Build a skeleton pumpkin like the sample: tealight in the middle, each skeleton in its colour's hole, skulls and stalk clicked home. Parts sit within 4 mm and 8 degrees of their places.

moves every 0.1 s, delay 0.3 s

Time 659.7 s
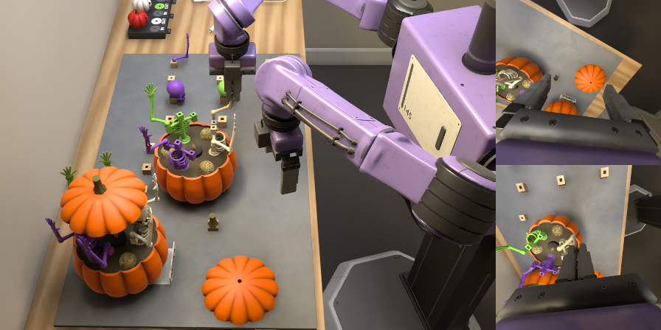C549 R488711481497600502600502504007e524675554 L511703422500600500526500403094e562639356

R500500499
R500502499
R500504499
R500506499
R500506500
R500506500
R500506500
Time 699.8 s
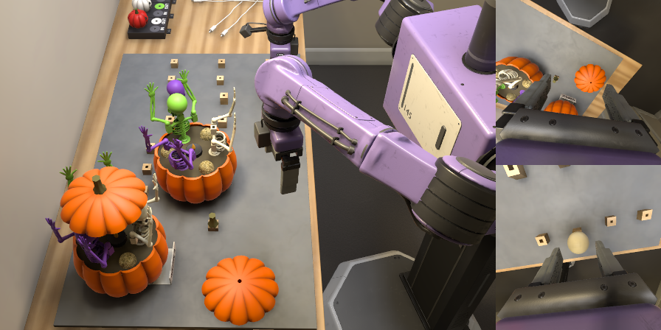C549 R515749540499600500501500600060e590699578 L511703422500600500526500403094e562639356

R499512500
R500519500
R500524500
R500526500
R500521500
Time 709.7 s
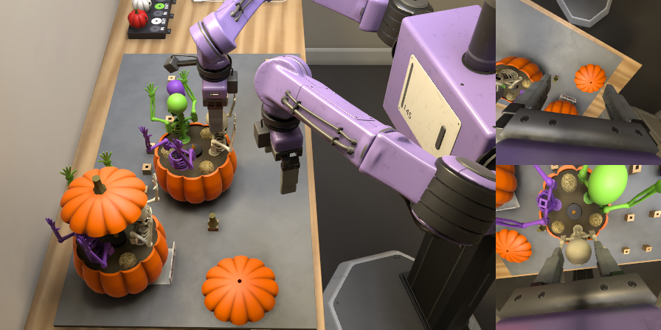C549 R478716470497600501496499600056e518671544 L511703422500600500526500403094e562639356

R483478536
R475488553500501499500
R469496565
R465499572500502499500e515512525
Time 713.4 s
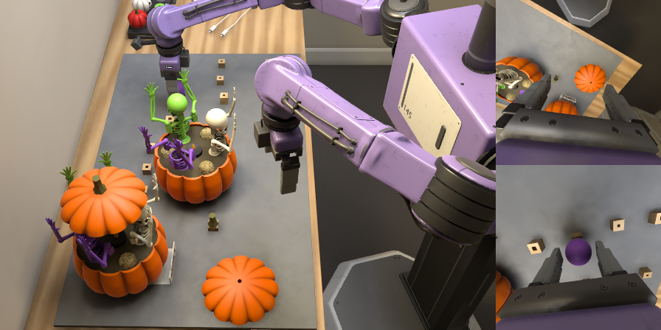C549 R445759541499600500501500600060e527690557 L511703422500600500526500403094e562638356

hold
hold
hold
hold
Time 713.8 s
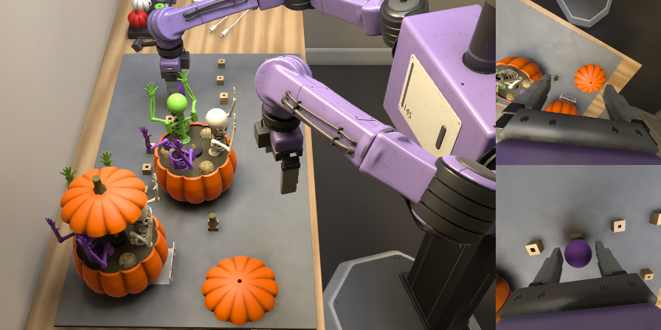C549 R445760541499600500501500600059e527690557 L511703422500600500526500403094e562638356

hold
R500497500
R500493500
R500482499
R500471499
R501460499
R501453500
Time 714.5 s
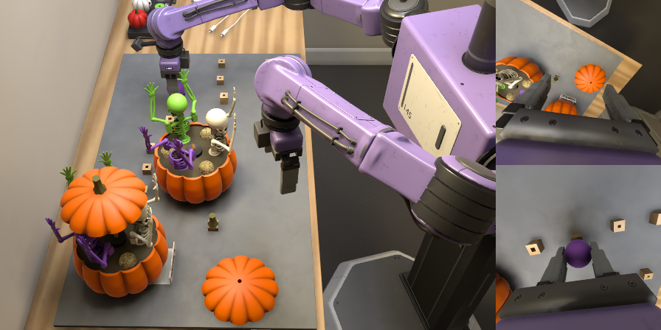C549 R445759541499600500501500600043e527690557 L511703422500600500526500403094e562638356

R500449500
R500448500e500488501
R500448500
R500448499
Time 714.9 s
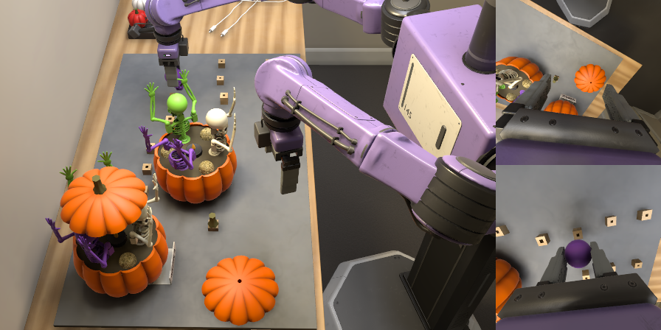C549 R445747541499600500501500600043e527687558 L511703422500600500526500403094e562638356

R501447495500503500500
R502447489500507500500
R504447475500517500500
R506448461500527500500
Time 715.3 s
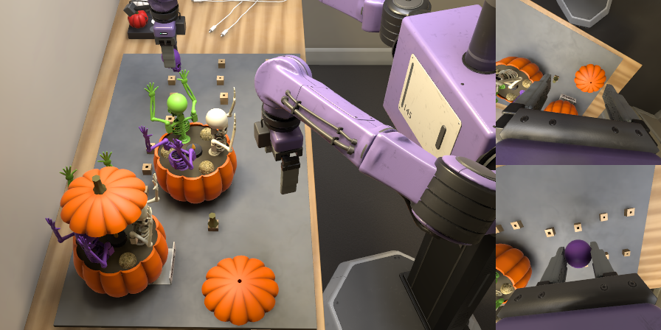C549 R445731541499600500501500600043e528682559 L511703422500600500526500403094e562638356

R507447446500538500500
R509447435501545500500
R510448428501550499500e484467471
R511450425501553499500e485466467
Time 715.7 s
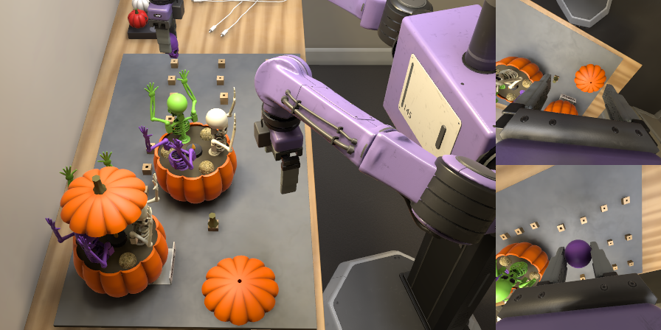C549 R446715533498600500520500598043e526676557 L511703422500600500526500403094e562638356

R512457424501554500500e485466463
R512466424501554500500
R512479424501554500500
R512489424500554500500
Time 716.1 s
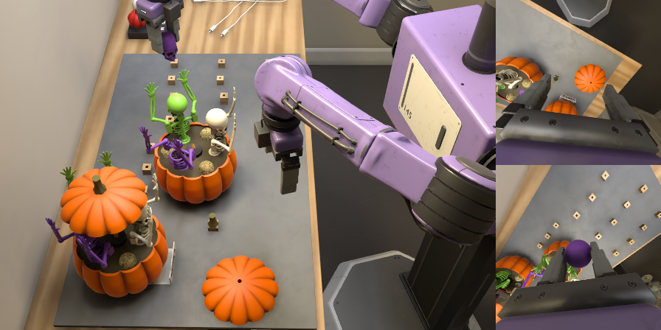C549 R448701514499600502561499579043e522667549 L511703422500600500526500403094e562639356

R511499423500554500500e490477455
R511507424500554500500e491483454
R511519427500551500500e490490455
R510530434500547500500e491497459
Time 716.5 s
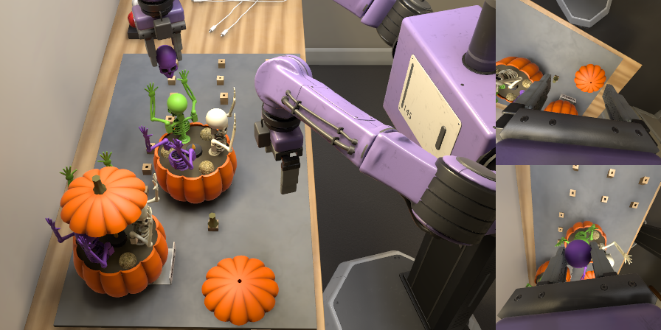C549 R453692487500600503597499526043e518656537 L511703422500600500526500403094e562639356

R508541446500538500500
R506548461500528500500
R504547477499517500500
R502541489499509500500
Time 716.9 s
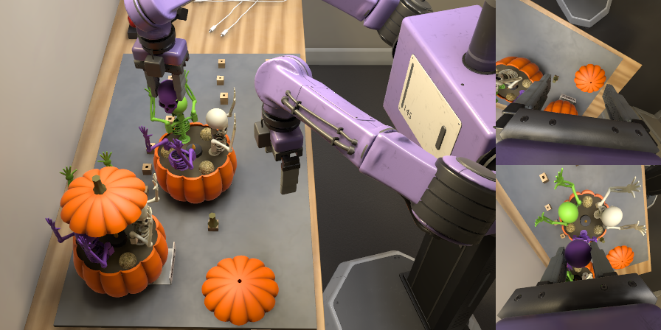C549 R456698465502600504596499472043e515652522 L511703422500600500526500403094e562639356

R501529496
R500517499
R500509500
hold
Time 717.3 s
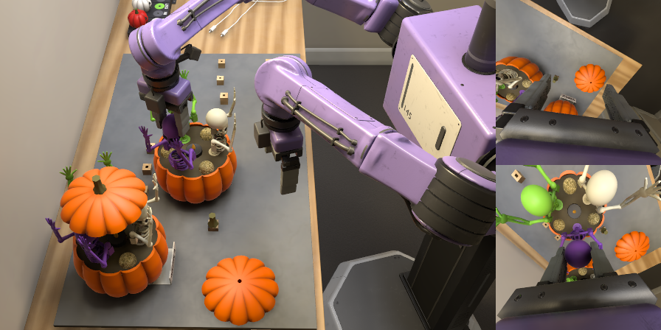C549 R457712457503600503589499454043e513655517 L511703422500600500526500403094e562639356

hold
hold
hold
hold
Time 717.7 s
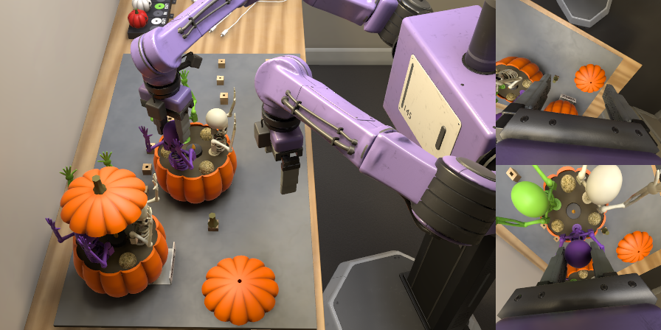C549 R457715457503600502588498453043e512656517 L511703422500600500526500403094e562639356

R500500500
R500502500
R500504501
R500506501
R500507501
R500507500e498506502
R500507500
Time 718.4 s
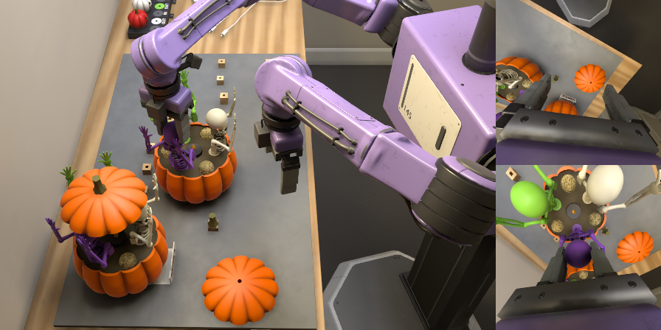C549 R457716457503600502588498453043e512656517 L511703422500600500526500403094e562639356

R500508500
R500508500
R500506499
hold
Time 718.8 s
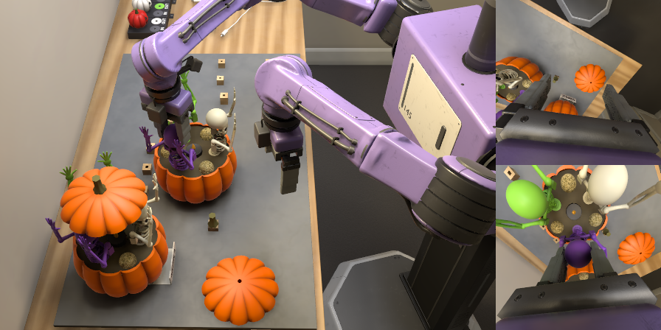C549 R457718457503600502588498453043e512658518 L511703422500600500526500403094e562639356

R500500500
R500500500
hold
hold
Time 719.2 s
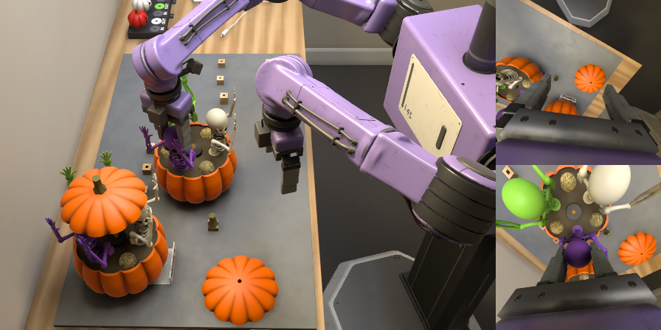C549 R457719457503600502588499453043e511659518 L511703422500600500526500403094e562639356

hold
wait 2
R500502500
R500504500
R500506500
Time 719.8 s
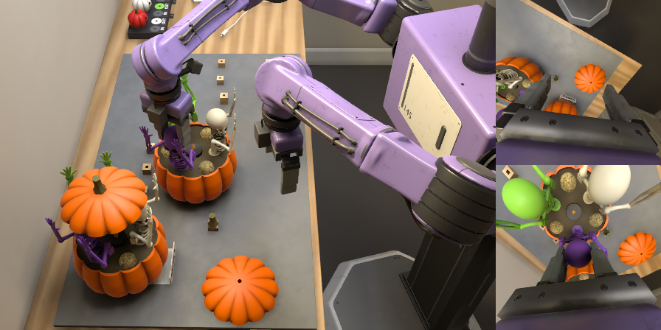C549 R457719457503600502588499453043e512659518 L511703422500600500526500403094e562639356

R500508500
R500510500
R500512500
R499514500
R499516500
R499518500
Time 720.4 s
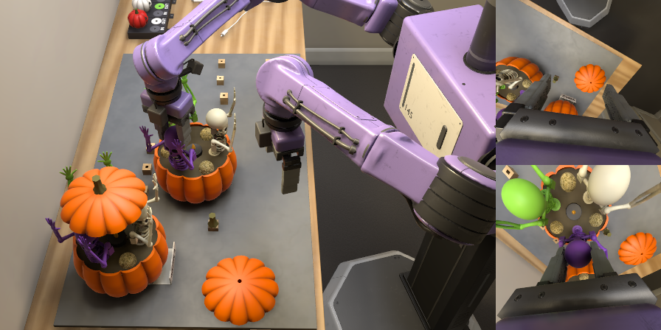C549 R457719457502600502588499453043e511659518 L512703422500600500526500403094e562638356

R499518501
R497502500500500500500
R498502501500500498500
hold
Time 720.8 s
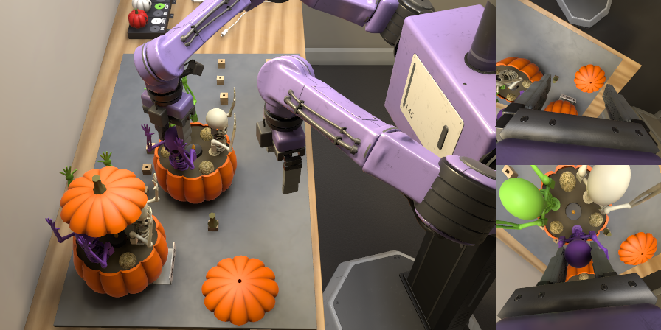C549 R457719457502600502588500453043e511659518 L512703422500600500526500403094e562639356

R499502501
hold
hold
hold
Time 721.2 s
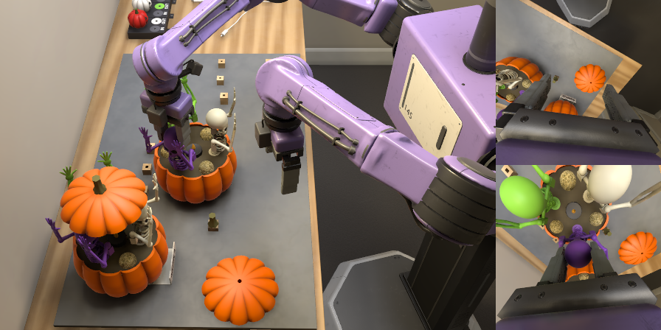C549 R456719457503600502588498453043e512658517 L511703422500600500526500403094e562639356

R500502501501500500513
R501502501501500499500
hold
hold
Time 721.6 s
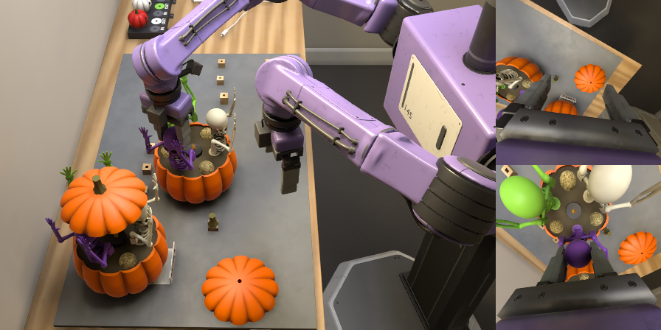C549 R457719457502600502588499453043e512658518 L511703422500600500526500403094e562639356

hold
hold
hold
R500497500
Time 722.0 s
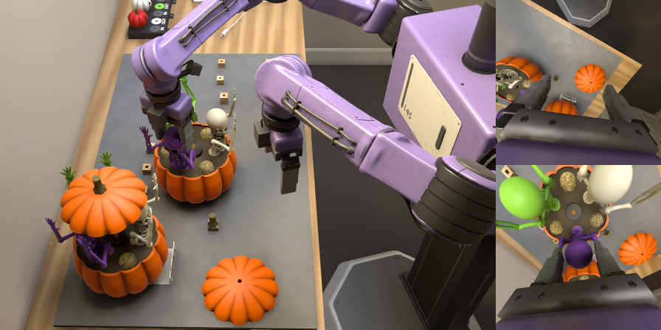C549 R457720457503600503588498453056e512658517 L511703422500600500526500403094e562639356

R500492500
R500481500
R500468500
R500457500e505485496
R501452500
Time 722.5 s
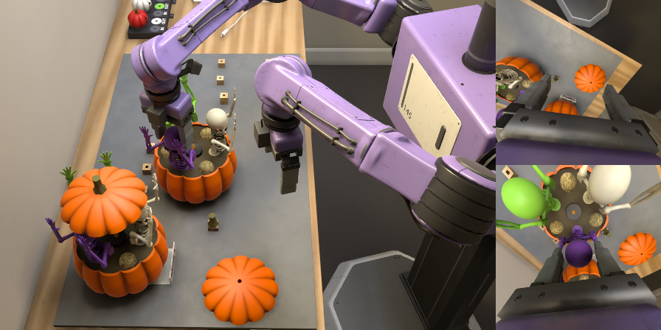C549 R457719457503600503588498453056e512658517 L511703422500600500526500403094e562639356

R501458500
R501469500
R500481500
hold
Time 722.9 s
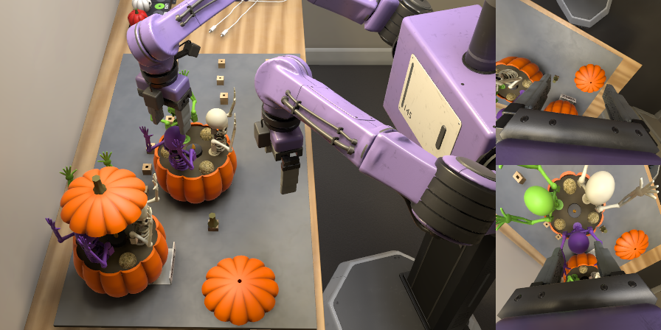C549 R457706457503600503588498453056e513654516 L511703422500600500526500403094e562638356

hold
hold
hold
B500500498
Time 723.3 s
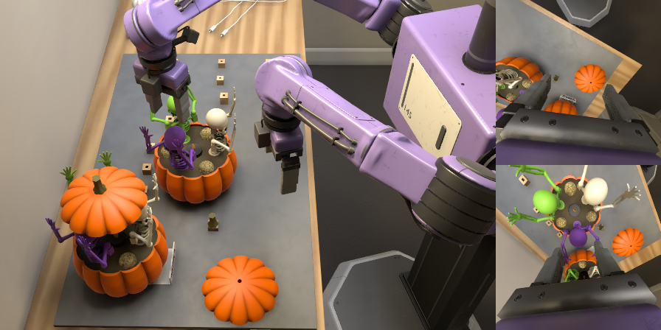C549 R457700457503600503588498453056e514651515 L511703422500600500526500403094e562638356

B500500490
B500500476
B500500460
R500500503 L500500503 B500500446
B500500436
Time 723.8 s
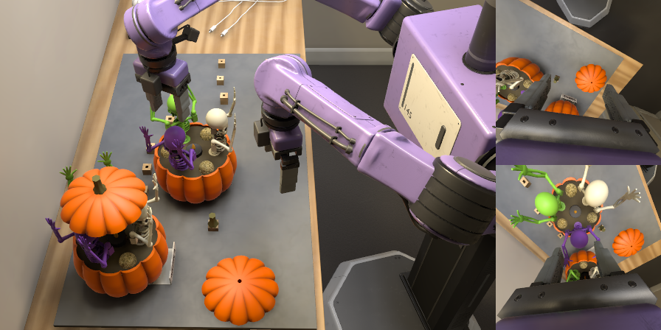C549 R457700459503600503588498452056e515650515 L511703423500600500524500403094e561638357

R501500503 L500500503 B500500428
B500500424
B500500422
B500500425
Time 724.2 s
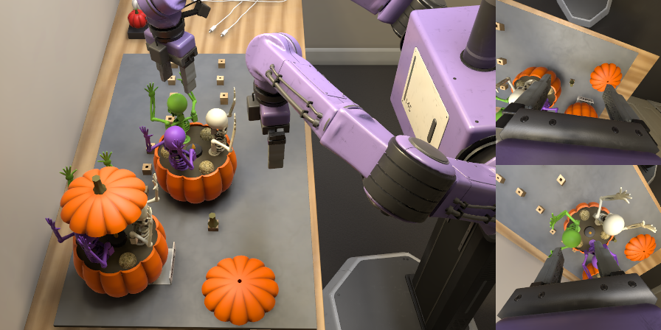C549 R460700484504600502579498439056e524650528 L507703440500600500509500400094e549638365

B500500431
B500500440
B500500452
L500500498 B500500466
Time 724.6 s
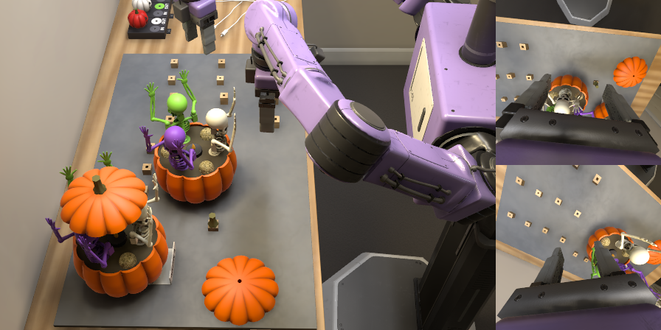C549 R470700516504600501564498423056e543650546 L507703463500600500487500401094e531638381

R499500498 B500500481
hold
R498500497 L499500497
hold
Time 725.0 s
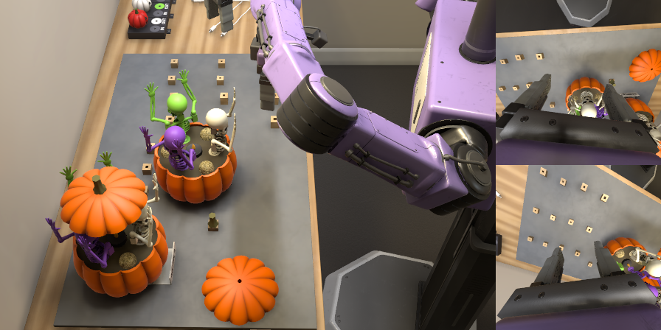C549 R480700534504600500554498416056e557650555 L509703477500600499475500403094e521638394

hold
hold
hold
L497494497500499501500
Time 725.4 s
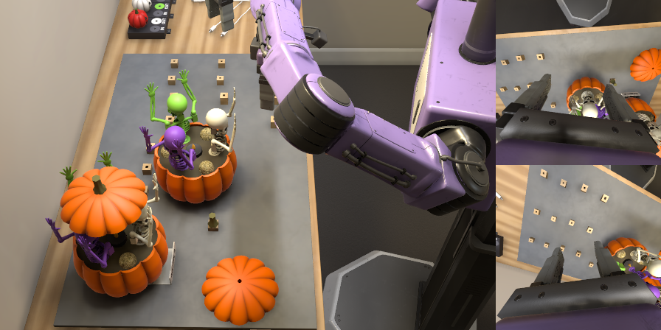C549 R479700534504600501553498415056e558650555 L509703477500600500474500403094e521639394

L492489491501498503460
L480485476502496507460
L468486460503493512460
L453489443503490518477
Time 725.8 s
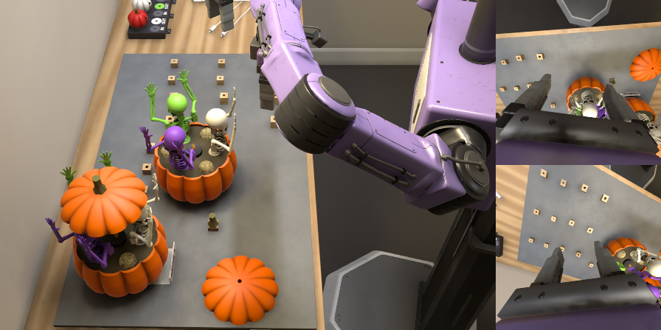C549 R479700534504600501553498415056e558650555 L509703476500600500475500403094e521638394

L444494431504488521500
L439500425503487523500
L439508425502488523500
L448521435501489521500
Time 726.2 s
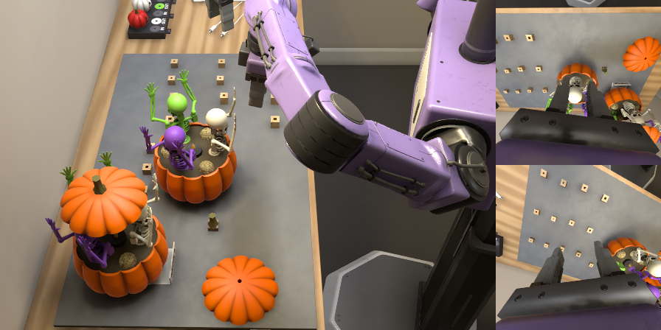C549 R479700534504600501553498415056e558650555 L498699464486599502482500402032e524637383

L459535448500491517500
L474548467500494511500
L485556482
L494560493
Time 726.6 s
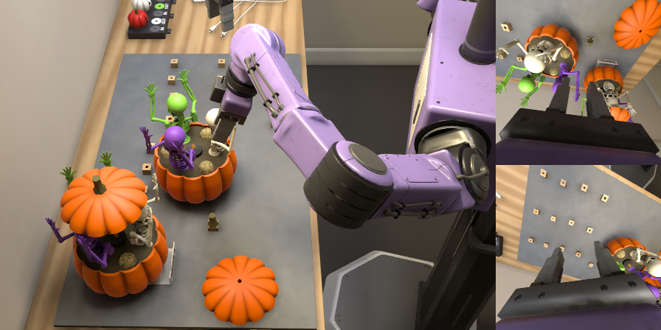C549 R479700534504600501553498415056e558650555 L480702442463593502495500400032e529641364

L498562498
L500562499
L501562500
L501562500
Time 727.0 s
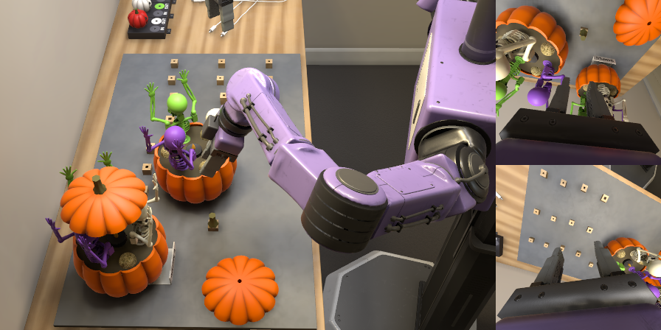C549 R479700534504600501553498415056e558650555 L475719436457590501499500400032e528647359

L501561500
L500557500e483525510
L500550500
L501537500
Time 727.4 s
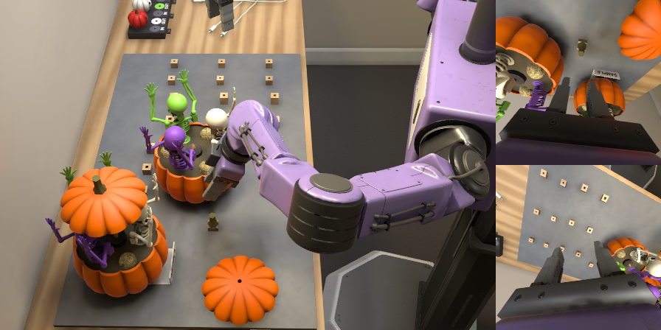C549 R479700534504600501553498415056e558650555 L475736436457590500499500400032e523653362

L501523500
L501511500
hold
hold
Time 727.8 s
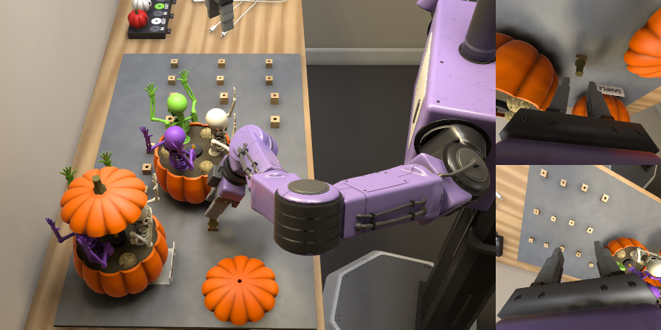C549 R479700534504600501553498415056e558650555 L475753436457590500499500400032e518660365

hold
L500504500
L500508501
L501517501
L501523500
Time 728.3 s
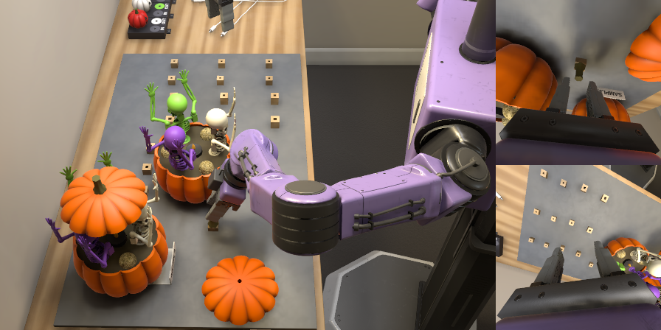C549 R479700534504600501553498415056e558650555 L475755436457590501498500400032e517662366

L500523500
L500518500
L500511500
hold
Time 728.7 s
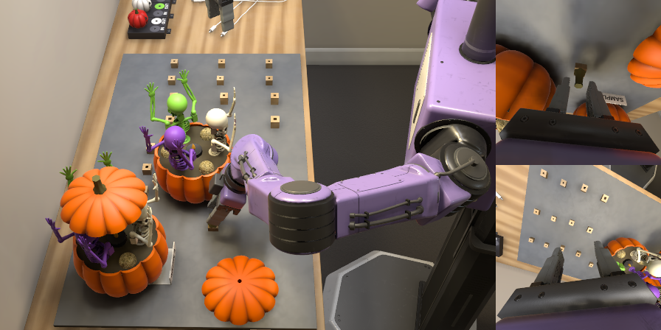C549 R479700534504600501553498415056e558650555 L475760436457590500499500400032e516663367

hold
L500500500500500500468
hold
hold
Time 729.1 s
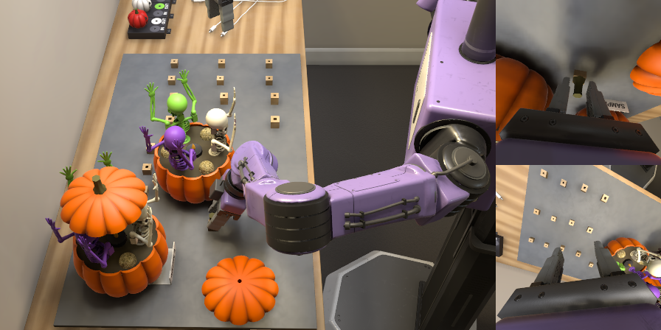C549 R479700534504600501553498415056e558650555 L475764436457590501498500400032e515666369

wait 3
L500496500
L500491500
L500481500
L500472500
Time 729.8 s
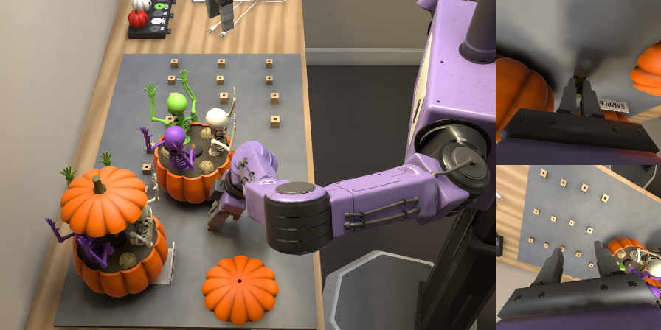C549 R479700534504600501553498415056e558650555 L475764436457590501498500400013e515666369

L501471499
L502476497
L505485488e510497485
L509493477
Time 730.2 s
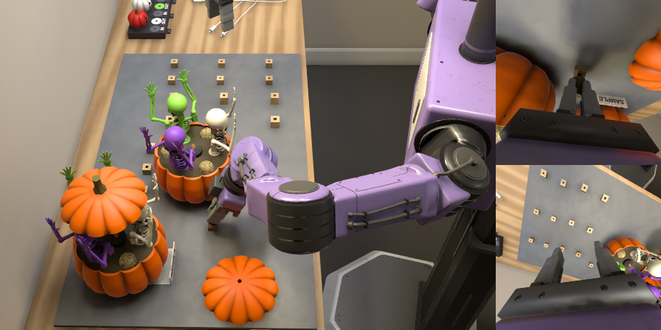C549 R479700534504600501553498415056e558650555 L475761436457590501499500400013e516663368

L515498458
L522499442
L527500428
L530500423499499500500e577541422
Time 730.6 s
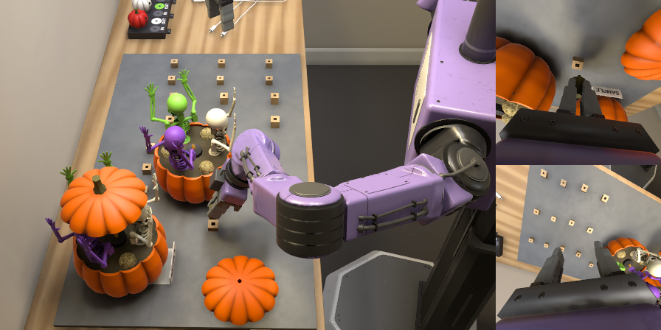C549 R479700534504600501553498415056e558650555 L476753433457590501498500400013e519661363

L529501432
L526501446500500500500
L519502462500500500500e576586469
L513502475
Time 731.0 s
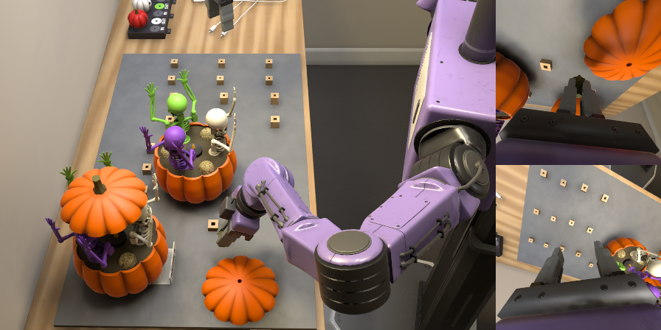C549 R479700534504600501553498415056e558650555 L482753416457590501498500400013e535666343

L508501485
hold
hold
L500500498
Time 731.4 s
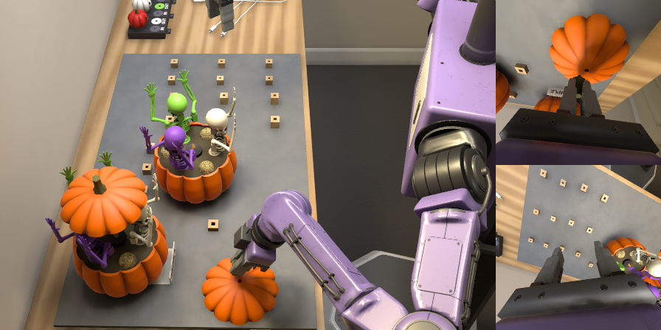C549 R479700534504600501553498415056e558650555 L490753398456590502498501400013e560691329

hold
hold
hold
L501500500
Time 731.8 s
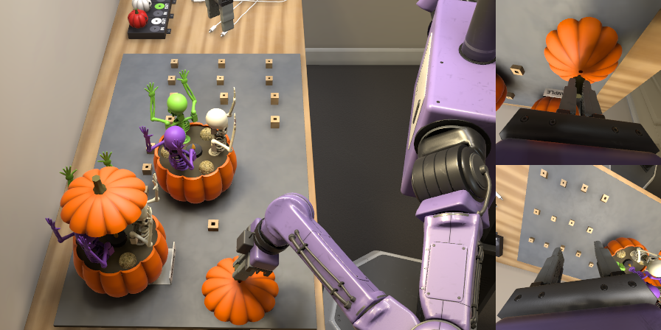C549 R479700534504600501553498415056e558650555 L491753396457590501498500400013e564695328

L502501500
L502502499
L501504499
L501506500
L500507500
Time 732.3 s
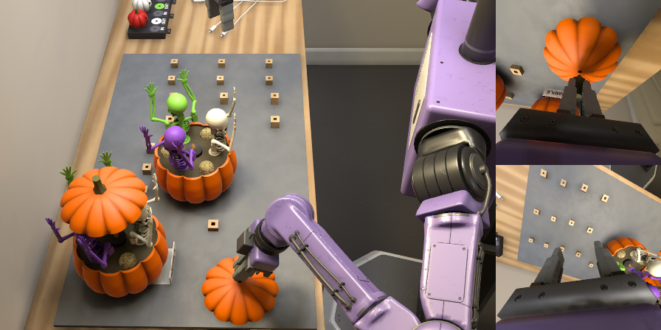C549 R479700534504600501553498415056e558650555 L491753396457590501499500400013e564695328

L500507500
L500507500
L501507500
L500507500
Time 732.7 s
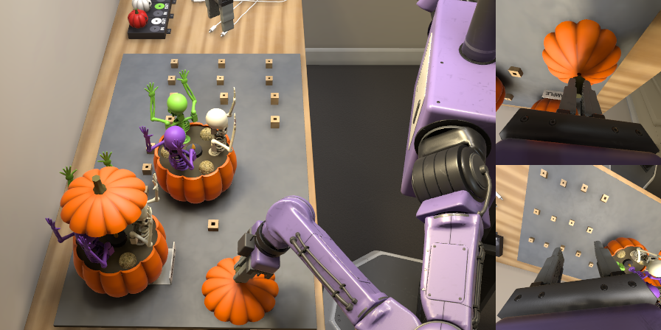C549 R479700534504600501553498415056e558650555 L491755396457590501499500400013e565695328

L500507500
L500507500
L500506500
L500500500
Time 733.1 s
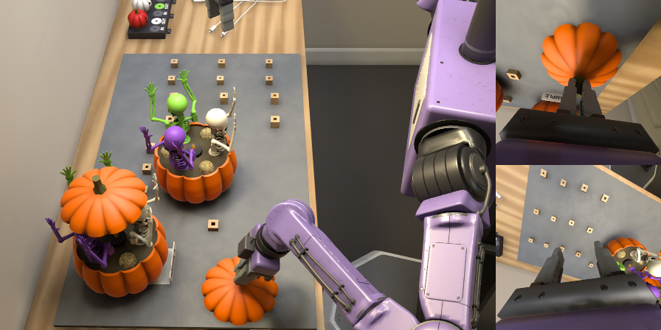C549 R479700534504600501553498415056e558650555 L491757396457590501499500400013e564695328

hold
hold
hold
hold
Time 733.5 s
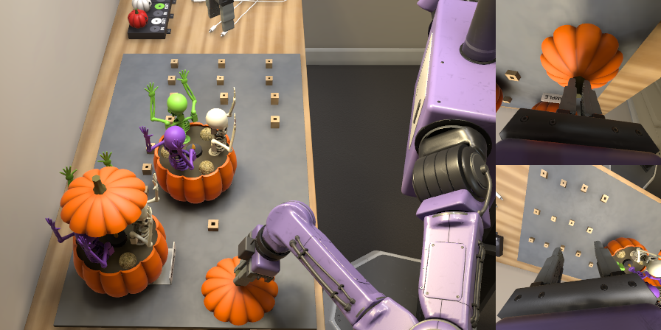C549 R480700534504600501553498415056e558650555 L491758396456590500499500400013e564694328

hold
hold
L500502500
L500503500
L500505500
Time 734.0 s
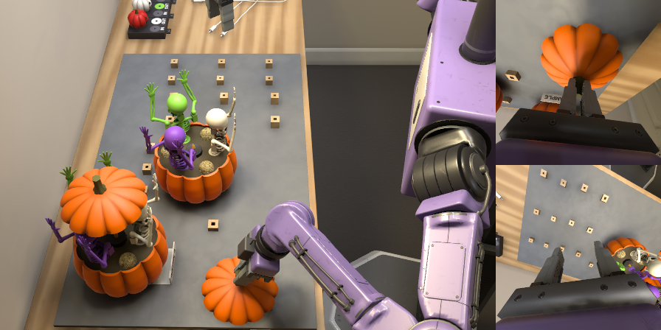C549 R479700534504600501553498415056e558650555 L491758396457590501499500400013e564695328

L500507500
L500509500
L500511500
L500513500
L500515500
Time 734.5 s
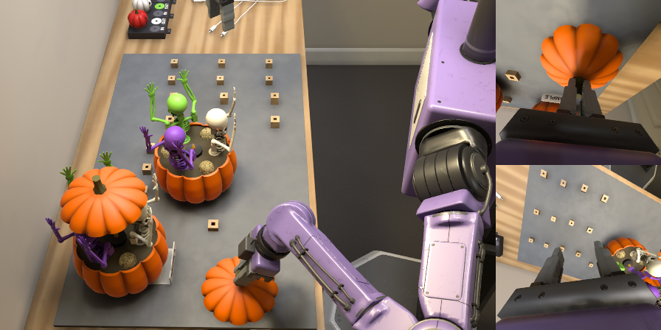C549 R480700534504600501553498415056e558650555 L491758396456590500499500400013e563694328

L501516500
L499501500500500498500
L499501500500500498500
hold
